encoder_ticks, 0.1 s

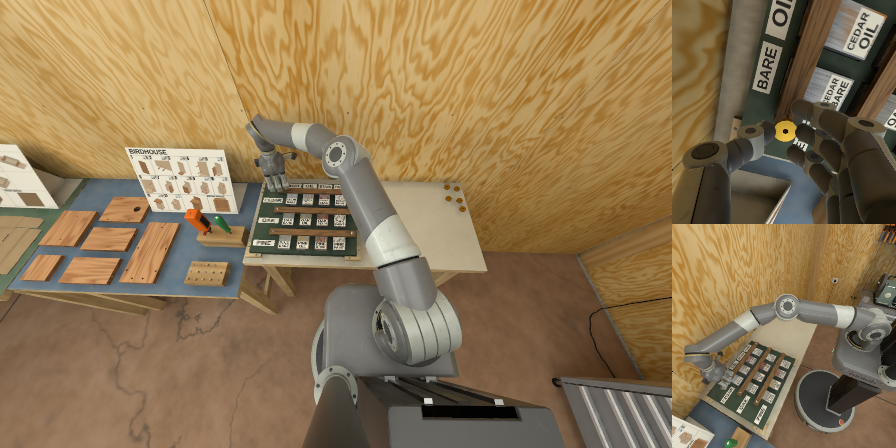R joints -16 77 50 49 -77 84 -164, 670 423 94, 0 0 -100, -97 -24 0, 22, tips 0 -22 175, 30 16 176, 0 23 178, -30 15 176. Torso joints 866. Base. Camera 7 158 879, 50 1 -87, 1 -100 0
1867,2925,2622,2604,1174,3009,177,22,0,-22,175,30,16,176,0,23,178,-30,15,176,866,0,0,2048

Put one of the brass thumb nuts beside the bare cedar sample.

1869,2928,2621,2608,1174,3003,182,7,0,-16,173,30,16,176,0,12,174,-30,14,176,866,0,0,2048
